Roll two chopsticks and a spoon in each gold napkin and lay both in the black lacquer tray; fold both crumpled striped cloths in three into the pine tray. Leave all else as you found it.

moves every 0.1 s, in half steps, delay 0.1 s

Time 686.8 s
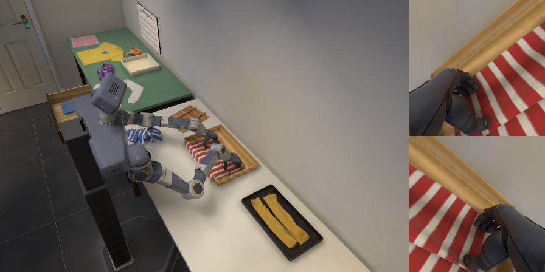C541 R542833559499600499586501550059t515508624i521582625m504582625r487583622l472585609e485784474 L511833607499600499414499450056t515489624i521418625m504418625r487418622l473415609e411779606

R498500500t500503500
Rt500503500
Rm501501500 Lm501499500
hold
Li499500500
hold
R500500500t500493500i500509500m500510500r500508500l501505500 L500500500t500509500i499491500m500491500r500491500l501496500
R502500500t500485500i500514500m500517500r500514500l500510498 L502500502t500514500i500484500m500483500r500486500l500491498
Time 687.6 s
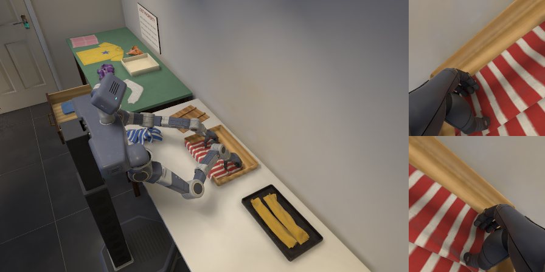C541 R542833559499600499586501550056t515511624i521582625m505582625r487583622l472585609e485784475 L511833607498600499414498450056t515488624i521418625m504418625r487418622l473415609e411779606

R504500503t500483499m500518499 L504500503t500515500i500482499m500481500
R504500503t500486499m500514499l500507497 L504502503t500514499i500487498m500485499l499493497
R504500503t500491499m499509499 L504502503t501510499i500497499
R504500501t500501500 L504500503t501500500i500502501m500497500r500502500l500499500
R504498503t500509501i500498500m500498500r500496500l500498501 L504500503t500489502i500508502m500505501r500503500l500502501
